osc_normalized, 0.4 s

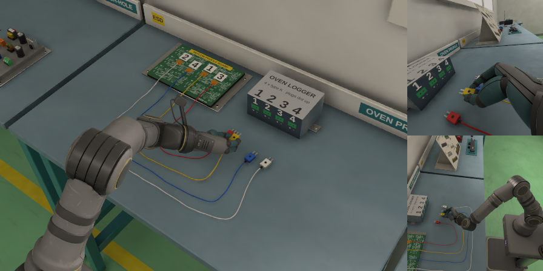R 601 8 47, 82 0 -57, 0 -100 0, 5, tips 13 26 105, 14 51 106, 5 37 56. Base. Camera -32 -485 965, 49 45 -75, 64 -77 -5

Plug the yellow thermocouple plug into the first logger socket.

[0.369, 0.087, -0.029, 0.001, 0.006, 0.039, 1.00, 0.005, 0.042, -0.018, 0.003, -0.041, -0.023, 0.000, 0.007, -0.019, 0.000, 0.000, 0.000]
